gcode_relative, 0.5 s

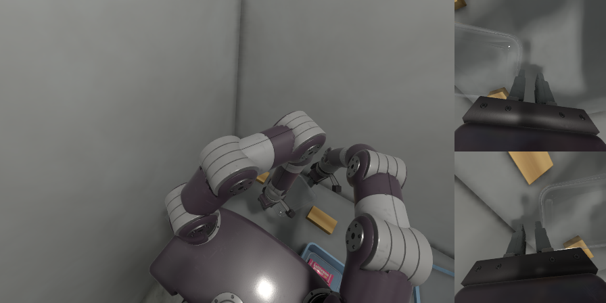R 532 -67 133, 2 -1 -100, -87 49 -2, 23. L 315 54 128, -1 1 -100, -87 49 1, 23. Base. Camera 1 42 937, 45 33 -83, 58 -81 0

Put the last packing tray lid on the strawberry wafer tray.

T1 G91 G1 X0.7 Y1.5 Z-0.3 A0.0 B0.0 C0.0 S23.9
T2 G91 G1 X0.8 Y1.6 Z-0.3 A-0.1 B0.1 C0.0 S24.4
M100 (base) -9.0 -11.6 0.8
